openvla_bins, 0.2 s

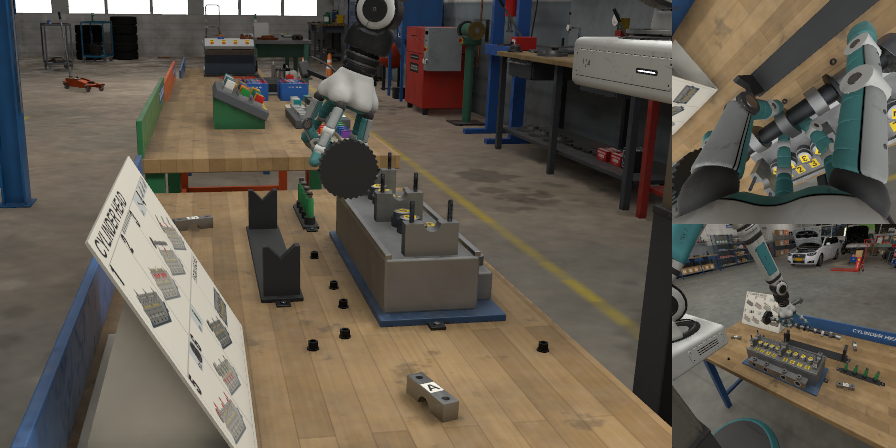R -15 -117 1352, -34 91 26, 93 30 20, 23, tips 0 -15 145, 96 -31 142, 12 18 148, -12 18 147, -100 -32 140. Base. Camera 466, 1 -96 -26

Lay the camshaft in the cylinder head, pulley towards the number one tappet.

154 118 119 128 128 128 12 128 128 128 128 128 128 128 128 128 128 128 128 128 128 128 128 128 128
